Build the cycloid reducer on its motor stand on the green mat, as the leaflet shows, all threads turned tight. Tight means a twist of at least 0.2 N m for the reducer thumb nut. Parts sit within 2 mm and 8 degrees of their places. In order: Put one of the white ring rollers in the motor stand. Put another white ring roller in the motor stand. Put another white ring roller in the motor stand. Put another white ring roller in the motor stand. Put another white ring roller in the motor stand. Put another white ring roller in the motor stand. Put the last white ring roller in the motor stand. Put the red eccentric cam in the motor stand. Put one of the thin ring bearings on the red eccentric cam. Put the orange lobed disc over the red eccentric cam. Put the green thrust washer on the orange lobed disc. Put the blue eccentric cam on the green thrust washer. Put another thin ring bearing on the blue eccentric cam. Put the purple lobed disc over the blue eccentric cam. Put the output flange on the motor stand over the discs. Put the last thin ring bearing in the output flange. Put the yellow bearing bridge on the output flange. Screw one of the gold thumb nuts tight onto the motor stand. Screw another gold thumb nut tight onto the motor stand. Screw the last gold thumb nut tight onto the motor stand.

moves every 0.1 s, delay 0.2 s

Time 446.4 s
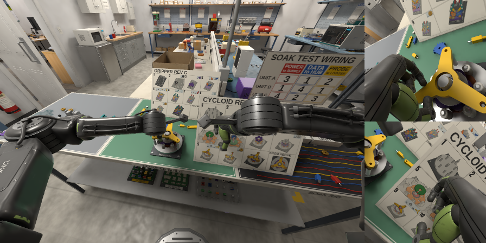C542 R533587321500600500496500600026t517519606i516575608m506544575r490540566l479539560e611550289 L473610345497600508535509407012t516473608i518438611m506455563r490457556l478458551e408562302 E500541

Lt500486492i505523483
hold
hold
L499501499499500500500
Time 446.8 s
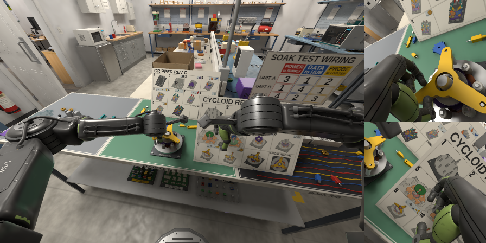C542 R533587321500600500496500600026t517519606i516575608m506544575r490540566l479539560e611550289 L473611345497600508535509407012t516473608i518438611m506455563r490457556l478458551e408562302 E500541

L499502499
L500502499
L500502499
L500502499
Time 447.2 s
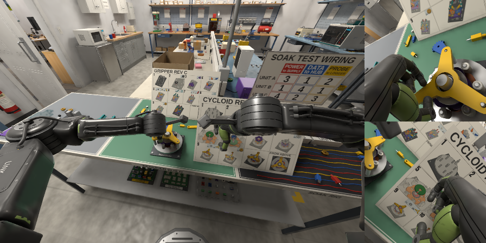C542 R533587321500600500496500600026t517519606i516575608m506544575r490540566l479539560e611550289 L473612345497600507535508407012t516473609i518439611m506455563r490457556l478458551e408562302 E500541

L500502499
L500502499
L500502499
L499502499
